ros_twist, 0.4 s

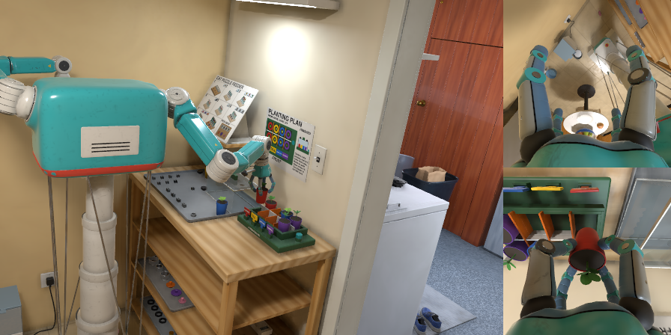R -104 -660 155, 0 -18 -98, 72 -68 12, 45, tips 0 -29 123, 29 0 123, 0 30 123, -30 0 123. L 414 51 366, 0 0 -100, 0 -100 0, 126, tips 0 73 123, 73 0 123, 0 -73 123, -73 0 123. Base. Camera -1573 418 872, 78 -54 -32, -53 -84 12

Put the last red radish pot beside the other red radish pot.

right_twist: {linear: {x: -0.006, y: -0.001, z: -0.009}, angular: {x: 0.00, y: 0.00, z: 0.00}}
right_gripper: {position: 0.030}
right_thumb: {thumb_x: 0.000, thumb_y: 0.000, thumb_z: 0.000}
right_index: {index_x: 0.000, index_y: 0.000, index_z: 0.000}
right_middle: {middle_x: 0.000, middle_y: 0.000, middle_z: 0.000}
right_ring: {ring_x: 0.000, ring_y: 0.000, ring_z: 0.000}
left_twist: {linear: {x: 0.000, y: 0.000, z: 0.000}, angular: {x: 0.00, y: 0.00, z: 0.00}}
left_gripper: {position: 0.126}
left_thumb: {thumb_x: 0.000, thumb_y: 0.000, thumb_z: 0.000}
left_index: {index_x: 0.000, index_y: 0.000, index_z: 0.000}
left_middle: {middle_x: 0.000, middle_y: 0.000, middle_z: 0.000}
left_ring: {ring_x: 0.000, ring_y: 0.000, ring_z: 0.000}
cmd_vel: {linear: {x: 0.000, y: 0.000}, angular: {z: 0.000}}
